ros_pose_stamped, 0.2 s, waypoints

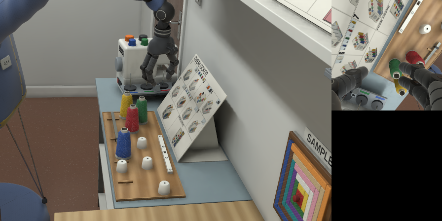R 763 -93 220, 0 8 -100, -78 -62 -5, 59, tips 0 -48 177, 15 33 178, -15 35 178. Base. Camera 786 -1751 905, 1 90 -45, 100 3 8
pose: {position: {x: 0.7627, y: -0.0934, z: 0.2201}, orientation: {x: -0.901, y: 0.433, z: 0.019, w: 0.034}}
gripper: {position: 0.0594}
thumb: {thumb_x: 0.0000, thumb_y: -0.0482, thumb_z: 0.1768}
index: {index_x: 0.0152, index_y: 0.0328, index_z: 0.1781}
middle: {middle_x: -0.0152, middle_y: 0.0348, middle_z: 0.1784}
base: {forward: 0.0000, left: 0.0000, turn_left: 0.000}

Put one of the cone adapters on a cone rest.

pose: {position: {x: 0.7504, y: -0.1396, z: 0.2117}, orientation: {x: -0.891, y: 0.453, z: 0.016, w: 0.026}}
gripper: {position: 0.0452}
thumb: {thumb_x: 0.0000, thumb_y: -0.0362, thumb_z: 0.1768}
index: {index_x: 0.0152, index_y: 0.0298, index_z: 0.1781}
middle: {middle_x: -0.0152, middle_y: 0.0298, middle_z: 0.1784}
base: {forward: 0.0000, left: -0.0001, turn_left: 0.000}
